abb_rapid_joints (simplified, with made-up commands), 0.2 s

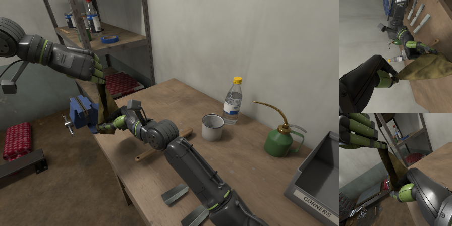R joints 40 46 -36 121 77 -40 64, 453 -34 177, -12 93 -35, 98 17 10, 0, tips 15 38 125, 17 51 126, 6 44 64, -9 40 58, -21 41 52. L joints 106 30 -76 98 96 -55 -50, 510 -34 300, 72 -20 -67, 30 95 5, 0, tips 9 -43 124, 18 -50 125, 6 -45 63, -10 -43 56, -22 -41 51. Torso joints 383. Camera 59 -308 529, 79 13 -60, 13 -99 -4
T_ROB_R: MoveAbsJ [40.3,45.6,-35.6,120.7,76.6,-40.0,63.8], v10, fine, tool0;
T_ROB_R: g_MoveTo 0.0;
T_ROB_R: Set_thumb [15.1,37.9,125.5];
T_ROB_R: Set_index [16.5,51.5,125.6];
T_ROB_R: Set_middle [6.4,44.2,64.5];
T_ROB_R: Set_ring [-9.5,40.0,57.9];
T_ROB_R: Set_little [-21.4,41.0,52.3];
T_ROB_L: MoveAbsJ [105.9,29.5,-75.5,98.3,95.8,-54.7,-50.0], v10, fine, tool0;
T_ROB_L: g_MoveTo 0.0;
T_ROB_L: Set_thumb [9.2,-43.3,124.2];
T_ROB_L: Set_index [17.8,-50.0,125.3];
T_ROB_L: Set_middle [6.3,-45.2,62.6];
T_ROB_L: Set_ring [-10.0,-43.1,55.7];
T_ROB_L: Set_little [-21.8,-41.4,50.6];
Set_torso [383.4];

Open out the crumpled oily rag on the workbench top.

T_ROB_R: MoveAbsJ [43.1,46.7,-35.8,120.2,77.2,-43.6,64.8], v60, fine, tool0;
T_ROB_R: Set_thumb [16.1,54.6,119.7];
T_ROB_R: Set_index [18.4,38.2,121.1];
T_ROB_R: Set_middle [6.4,45.2,62.5];
T_ROB_R: Set_ring [-10.4,40.9,57.2];
T_ROB_R: Set_little [-21.2,41.3,51.5];
T_ROB_L: MoveAbsJ [106.8,29.3,-77.1,99.2,92.1,-54.2,-39.2], v40, fine, tool0;
T_ROB_L: Set_thumb [17.0,-64.9,115.4];
T_ROB_L: Set_index [20.6,-28.3,115.1];
T_ROB_L: Set_middle [6.3,-44.5,63.2];
T_ROB_L: Set_ring [-10.3,-42.7,55.8];
T_ROB_L: Set_little [-21.1,-40.7,51.4];
